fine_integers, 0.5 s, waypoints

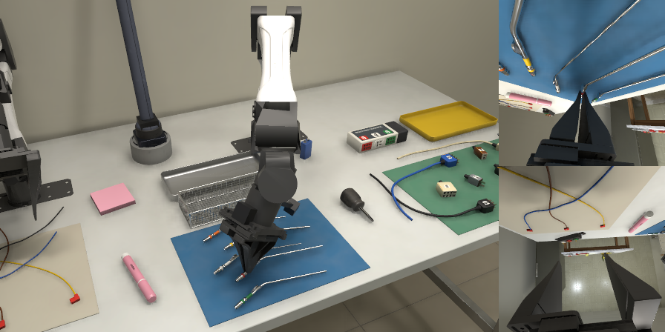R 284 -303 111, 82 2 -57, -10 99 -11, 75. L 470 57 22, 21 -53 -82, 93 38 -1, 4. Camera 991 -174 615, -76 34 -56, 41 91 0
28450,-30309,11140,-1755,21719,-598,7500,47045,5735,2152,14520,21608,-4635,411

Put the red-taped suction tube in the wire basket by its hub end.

28450,-30307,11139,-1756,21719,-598,7500,40911,5362,8029,14827,21263,-4546,0
